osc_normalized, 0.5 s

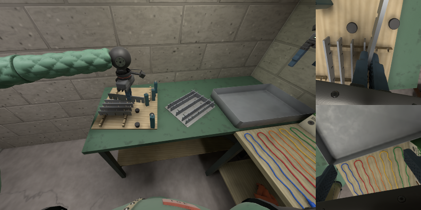R 624 -714 350, 0 0 -100, 0 -100 0, 110. L 605 137 183, -1 0 -100, -98 21 1, 5. Base. Head -2 43. Camera 142 -6 562, 72 -2 -69, -3 -100 0

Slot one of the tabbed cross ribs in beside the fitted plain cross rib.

[0.000, -0.002, -0.001, 0.000, 0.000, 0.000, -1.00, 0.175, -0.680, 0.031, 0.005, -0.006, -0.273, 1.00, 0.000, 0.000, 0.000, 0.000, 0.000]
